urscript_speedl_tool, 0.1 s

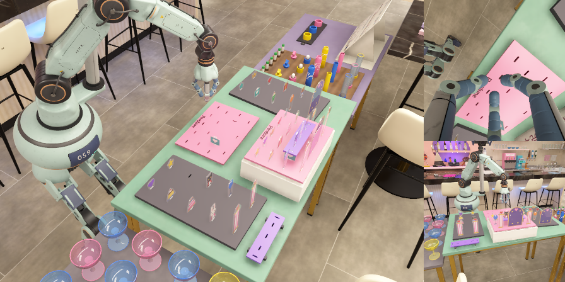R -12 925 1226, 1 100 -1, 91 -1 -41, 24, tips 0 -20 146, 17 10 147, -17 10 146. Base. Camera 1019, 1 69 72, 100 -1 0

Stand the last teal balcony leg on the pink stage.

speedl(in_tool([0.072, -0.065, 0.037, -0.03, 0.02, 0.69]), a=5)
rq_move(212)
set_thumb([0.000, 0.000, 0.000])
set_index([0.000, 0.000, 0.000])
set_middle([0.000, 0.000, 0.000])
set_base([0.000, 0.000, 0.00])
